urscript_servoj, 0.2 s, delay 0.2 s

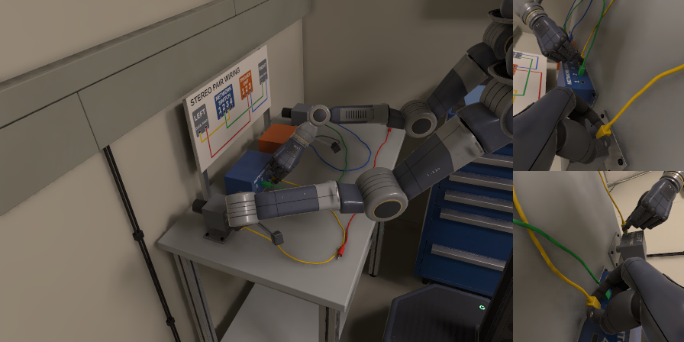R joints -19 45 -7 48 33 -52 -86, 641 91 42, 54 0 -84, 0 100 0, 2, tips 15 34 124, 17 59 126, 7 45 63, -10 43 56, -22 42 51. L joints 24 53 13 36 39 -88 -138, 644 340 54, 55 -4 -83, 4 100 -2, 3, tips 16 -34 124, 16 -59 126, 7 -46 63, -10 -43 56, -22 -42 51. Torso joints 651. Base. Camera 206 966 736, 42 -72 -56, -89 -45 -9
servoj([-0.3323, 0.7836, -0.1238, 0.8333, 0.5757, -0.9128, -1.5036]) # right
rq_move(249) # right
set_thumb([0.015, 0.034, 0.124]) # right
set_index([0.017, 0.059, 0.126]) # right
set_middle([0.007, 0.045, 0.063]) # right
set_ring([-0.010, 0.043, 0.056]) # right
set_little([-0.022, 0.042, 0.051]) # right
servoj([0.4225, 0.9236, 0.2225, 0.6283, 0.6833, -1.5274, -2.3999]) # left
rq_move(247) # left
set_thumb([0.016, -0.034, 0.124]) # left
set_index([0.016, -0.059, 0.126]) # left
set_middle([0.007, -0.046, 0.063]) # left
set_ring([-0.010, -0.043, 0.056]) # left
set_little([-0.022, -0.042, 0.051]) # left
set_torso([0.651])
set_base([0.000, 0.000, 0.0000])

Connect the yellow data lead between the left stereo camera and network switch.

servoj([-0.3377, 0.7767, -0.1159, 0.8321, 0.5590, -0.8547, -1.4746]) # right
rq_move(255) # right
set_thumb([0.017, 0.049, 0.119]) # right
set_index([0.019, 0.044, 0.121]) # right
set_middle([0.007, 0.044, 0.063]) # right
set_ring([-0.010, 0.044, 0.056]) # right
set_little([-0.021, 0.041, 0.052]) # right
servoj([0.4280, 0.9693, 0.2137, 0.5512, 0.6768, -1.5121, -2.4236]) # left
rq_move(255) # left
set_thumb([0.017, -0.048, 0.119]) # left
set_index([0.018, -0.045, 0.121]) # left
set_little([-0.021, -0.041, 0.051]) # left
set_base([0.000, 0.000, 0.0001])
